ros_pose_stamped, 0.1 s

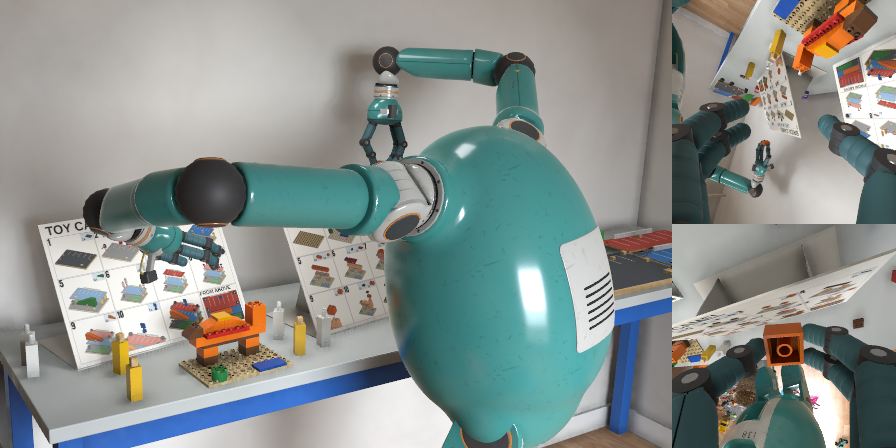R 449 -366 349, -6 13 -99, -48 -87 -8, 28, tips 0 -22 145, 12 22 147, -12 23 147. L 410 297 258, 0 -85 -53, 97 14 -22, 58, tips 0 38 146, 12 -37 147, -12 -37 147. Base. Camera -663 1362 714, 57 -79 -25, -81 -59 3
right_pose: {position: {x: 0.4489, y: -0.3664, z: 0.3489}, orientation: {x: -0.967, y: 0.245, z: 0.047, w: 0.055}}
right_gripper: {position: 0.0276}
right_thumb: {thumb_x: 0.0000, thumb_y: -0.0224, thumb_z: 0.1455}
right_index: {index_x: 0.0115, index_y: 0.0220, index_z: 0.1468}
right_middle: {middle_x: -0.0115, middle_y: 0.0227, middle_z: 0.1466}
left_pose: {position: {x: 0.4105, y: 0.2967, z: 0.2583}, orientation: {x: 0.533, y: 0.693, z: -0.384, w: 0.296}}
left_gripper: {position: 0.0575}
left_thumb: {thumb_x: 0.0000, thumb_y: 0.0380, thumb_z: 0.1457}
left_index: {index_x: 0.0115, index_y: -0.0367, index_z: 0.1465}
left_middle: {middle_x: -0.0115, middle_y: -0.0365, middle_z: 0.1466}
base: {forward: 0.0000, left: 0.0000, turn_left: 0.000}

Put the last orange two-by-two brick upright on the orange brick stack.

right_pose: {position: {x: 0.4471, y: -0.3244, z: 0.3507}, orientation: {x: -0.980, y: 0.173, z: 0.049, w: 0.088}}
right_gripper: {position: 0.0129}
right_thumb: {thumb_x: 0.0000, thumb_y: -0.0155, thumb_z: 0.1433}
right_index: {index_x: 0.0115, index_y: 0.0164, index_z: 0.1453}
right_middle: {middle_x: -0.0115, middle_y: 0.0180, middle_z: 0.1456}
left_pose: {position: {x: 0.4120, y: 0.2866, z: 0.2644}, orientation: {x: 0.551, y: 0.641, z: -0.403, w: 0.350}}
left_gripper: {position: 0.0585}
left_thumb: {thumb_x: 0.0000, thumb_y: 0.0383, thumb_z: 0.1458}
left_index: {index_x: 0.0115, index_y: -0.0373, index_z: 0.1465}
left_middle: {middle_x: -0.0115, middle_y: -0.0375, middle_z: 0.1467}
